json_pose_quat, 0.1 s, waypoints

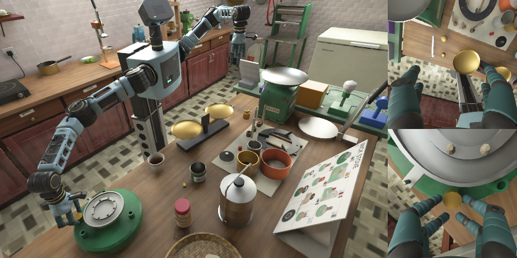R 48 -757 82, 0 0 -100, 65 -76 0, 35, tips 19 -26 131, 19 26 131, -19 13 128, -19 -13 128. L 435 183 419, 0 0 -100, 0 -100 0, 112, tips 19 66 131, 19 -66 131, -19 -66 131, -19 66 131. Base. Camera 676 -944 815, -34 72 -61, 92 39 -5
{"right": {"position": [0.048, -0.757, 0.082], "rotation": [0.001, -0.937, -0.349, 0.001], "gripper": 0.035, "thumb": [0.019, -0.026, 0.131], "index": [0.019, 0.026, 0.131], "middle": [-0.019, 0.013, 0.128], "ring": [-0.019, -0.013, 0.128]}, "left": {"position": [0.435, 0.183, 0.419], "rotation": [0.000, -1.000, 0.000, 0.001], "gripper": 0.112, "thumb": [0.019, 0.066, 0.131], "index": [0.019, -0.066, 0.131], "middle": [-0.019, -0.066, 0.131], "ring": [-0.019, 0.066, 0.131]}, "base": [0.000, 0.000, 0.000]}

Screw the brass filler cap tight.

{"right": {"position": [0.056, -0.763, 0.082], "rotation": [0.002, -0.822, -0.569, 0.001], "gripper": 0.015, "thumb": [0.019, -0.021, 0.131], "index": [0.019, 0.020, 0.131], "middle": [-0.019, 0.018, 0.131], "ring": [-0.019, -0.018, 0.131]}, "left": {"rotation": [0.000, -1.000, 0.000, 0.000]}, "base": [0.000, 0.001, 0.000]}
